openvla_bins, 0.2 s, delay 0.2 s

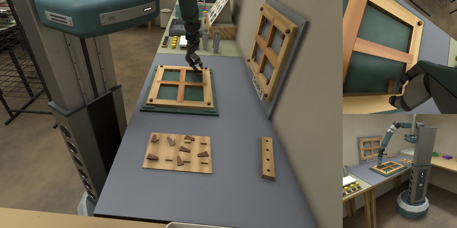R 153 -257 1152, 59 74 33, -54 6 84, 13, tips 15 27 124, 15 66 125, 6 43 74. Base. Camera 1366, 1 -79 -62

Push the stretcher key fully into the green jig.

127 126 127 109 92 109 35 128 128 128 128 128 128 128 128 128 128 128 128
